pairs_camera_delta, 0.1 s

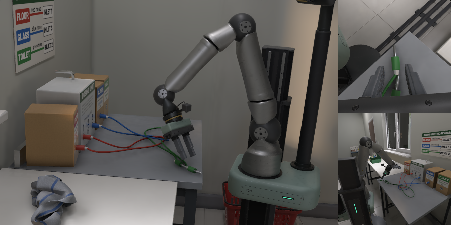R 64 145 1491, 37 92 -14, -69 17 -70, 34. Base. Camera 615, 6 -96 -28

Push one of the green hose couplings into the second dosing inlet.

position x=+10 y=+28 z=-5 rotation rx=+0.1 ry=+0.0 rz=+0.0 | base forward=+0 left=+0 turn_left=+0.0
